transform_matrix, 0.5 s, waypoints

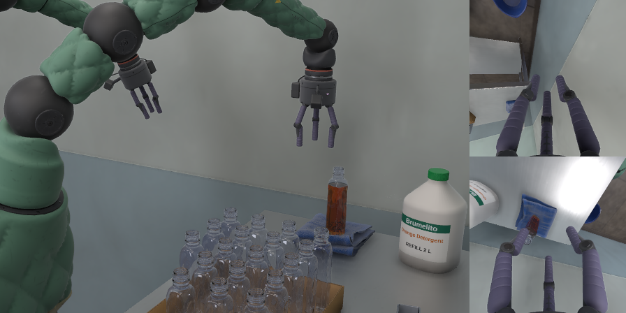R 510 -597 270, 0 0 -100, -65 76 0, 70. L 721 -80 262, 29 -28 -91, 85 52 11, 32. Camera -854 -816 621, 92 28 -28, 30 -95 2
right matrix: -0.762 -0.648 0.001 0.510 -0.648 0.762 -0.002 -0.597 0.001 -0.002 -1.000 0.270; gripper: 0.070
left matrix: -0.445 0.845 0.295 0.721 0.804 0.522 -0.284 -0.080 -0.394 0.110 -0.912 0.262; gripper: 0.032

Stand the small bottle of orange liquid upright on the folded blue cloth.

right matrix: -0.762 -0.648 0.001 0.512 -0.648 0.762 0.002 -0.598 -0.002 0.001 -1.000 0.271
left matrix: -0.446 0.845 0.295 0.721 0.804 0.523 -0.284 -0.079 -0.394 0.110 -0.912 0.262
